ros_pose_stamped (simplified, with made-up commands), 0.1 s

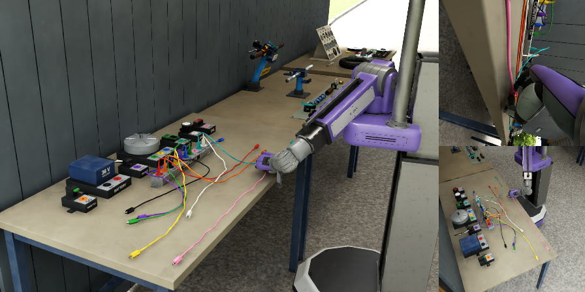R 424 215 6, -8 -81 -59, 99 -15 7, 0, tips 17 35 104, 19 61 104, 7 32 76, -8 29 69, -16 30 60. Base. Camera 108 1967 805, 27 -89 -37, -96 -29 1
pose: {position: {x: 0.4241, y: 0.2151, z: 0.0065}, orientation: {x: 0.687, y: 0.567, z: -0.324, w: 0.319}}
gripper: {position: 0.0000}
thumb: {thumb_x: 0.0168, thumb_y: 0.0348, thumb_z: 0.1038}
index: {index_x: 0.0185, index_y: 0.0607, index_z: 0.1039}
middle: {middle_x: 0.0067, middle_y: 0.0324, middle_z: 0.0757}
ring: {ring_x: -0.0081, ring_y: 0.0289, ring_z: 0.0693}
little: {little_x: -0.0161, little_y: 0.0302, little_z: 0.0596}
base: {forward: 0.0000, left: 0.0000, turn_left: 0.000}

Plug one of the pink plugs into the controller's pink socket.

pose: {position: {x: 0.4236, y: 0.2151, z: 0.0200}, orientation: {x: 0.686, y: 0.567, z: -0.324, w: 0.320}}
gripper: {position: 0.0004}
thumb: {thumb_x: 0.0172, thumb_y: 0.0388, thumb_z: 0.1013}
index: {index_x: 0.0191, index_y: 0.0562, index_z: 0.1019}
middle: {middle_x: 0.0067, middle_y: 0.0319, middle_z: 0.0717}
ring: {ring_x: -0.0081, ring_y: 0.0284, ring_z: 0.0653}
little: {little_x: -0.0160, little_y: 0.0302, little_z: 0.0579}
base: {forward: 0.0001, left: 0.0001, turn_left: 0.000}
